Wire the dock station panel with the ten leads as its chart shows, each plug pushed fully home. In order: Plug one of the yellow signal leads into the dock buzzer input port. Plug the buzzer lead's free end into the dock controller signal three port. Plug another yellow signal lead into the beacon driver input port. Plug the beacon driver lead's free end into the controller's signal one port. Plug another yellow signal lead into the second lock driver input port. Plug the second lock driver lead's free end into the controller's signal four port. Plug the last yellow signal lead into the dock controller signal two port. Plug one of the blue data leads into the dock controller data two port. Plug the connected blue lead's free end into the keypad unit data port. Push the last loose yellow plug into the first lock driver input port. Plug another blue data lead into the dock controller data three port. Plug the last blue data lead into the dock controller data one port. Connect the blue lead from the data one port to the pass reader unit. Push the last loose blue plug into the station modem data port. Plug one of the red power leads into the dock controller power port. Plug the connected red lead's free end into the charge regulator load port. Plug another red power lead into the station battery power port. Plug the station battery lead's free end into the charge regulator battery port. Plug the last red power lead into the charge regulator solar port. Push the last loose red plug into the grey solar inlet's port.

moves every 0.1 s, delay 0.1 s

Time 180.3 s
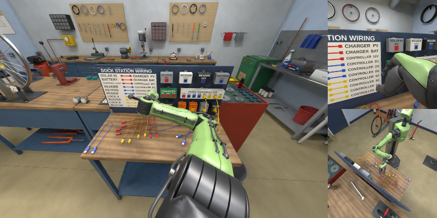C535 R474591405466569564556460572016t515525624i515568625m507543574r490540566e546590342 E440536

B548502532
B536501524
R503498498 B524501514
R505498498 B510500506
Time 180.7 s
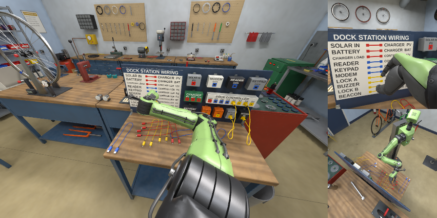C536 R475592405467569564556460572016t515525624i515568625m507543574r490540566e548590341 E440536

hold
hold
hold
hold
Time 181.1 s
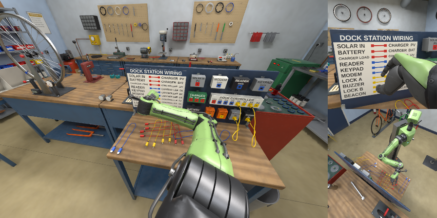C535 R474591405467569565556459572016t515525624i515568625m507543574r490540566e546589342 E440536

hold
R500504500e500504500
R501511499e500511500
R500519499e501517500
